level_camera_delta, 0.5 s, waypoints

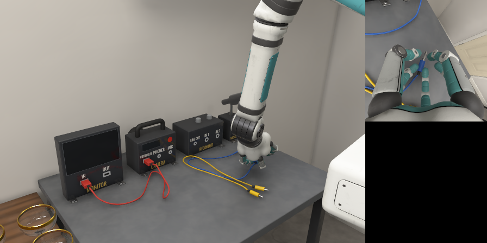R 250 512 970, 31 68 66, 75 25 -61, 40, tips 0 -30 147, 18 -6 147, 17 24 147, -16 18 147, -29 -4 149. Base. Camera 573, 0 38 92, 100 -1 0

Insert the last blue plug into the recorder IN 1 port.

R444492536502430499498t500500500i500500500m500501500r497492498l505508497 B500500500
